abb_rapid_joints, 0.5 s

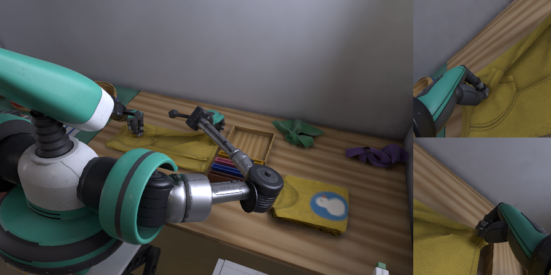R joints 66 46 -68 108 27 -68 63, 589 -138 895, 21 0 -98, 98 1 21, 0, tips 14 40 125, 22 51 126, 1 50 126, -13 47 122, -27 49 109. L joints 62 51 -67 116 36 -76 62, 516 144 866, 0 -1 -100, -100 1 0, 0, tips 15 -41 124, 22 -49 125, 6 -50 126, -12 -47 122, -27 -49 109. Torso joints 238. Base. Camera -298 -504 1680, 70 30 -65, 37 -93 -3
T_ROB_R: MoveAbsJ [66.0,46.2,-68.3,107.8,26.6,-68.3,63.0], vmax, fine, tool0;
T_ROB_R: g_MoveTo 0.0;
T_ROB_R: Set_thumb [13.6,39.5,125.1];
T_ROB_R: Set_index [21.5,51.2,125.9];
T_ROB_R: Set_middle [1.4,50.0,126.2];
T_ROB_R: Set_ring [-12.8,47.1,121.8];
T_ROB_R: Set_little [-27.3,49.0,109.1];
T_ROB_L: MoveAbsJ [62.1,50.8,-66.6,115.8,36.3,-75.6,62.1], vmax, fine, tool0;
T_ROB_L: g_MoveTo 0.0;
T_ROB_L: Set_thumb [15.4,-41.4,124.5];
T_ROB_L: Set_index [22.3,-49.5,125.5];
T_ROB_L: Set_middle [6.3,-49.7,126.3];
T_ROB_L: Set_ring [-12.1,-47.3,121.8];
T_ROB_L: Set_little [-27.2,-49.1,109.3];
Set_torso [238.1];
Set_base [0.0,0.0,0.0];

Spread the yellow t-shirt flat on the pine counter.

T_ROB_R: MoveAbsJ [60.7,50.0,-69.4,115.3,14.4,-66.7,70.8], vmax, fine, tool0;
T_ROB_R: Set_thumb [19.7,77.4,105.5];
T_ROB_R: Set_index [18.6,28.5,115.0];
T_ROB_R: Set_middle [4.4,39.3,120.3];
T_ROB_R: Set_ring [-12.8,47.8,121.8];
T_ROB_R: Set_little [-27.1,49.3,109.1];
T_ROB_L: Set_thumb [20.0,-76.7,105.0];
T_ROB_L: Set_index [18.8,-29.1,115.0];
T_ROB_L: Set_middle [5.6,-36.9,119.4];
T_ROB_L: Set_ring [-12.1,-48.1,121.8];
T_ROB_L: Set_little [-27.1,-49.9,109.2];
Set_base [-0.1,0.0,0.0];
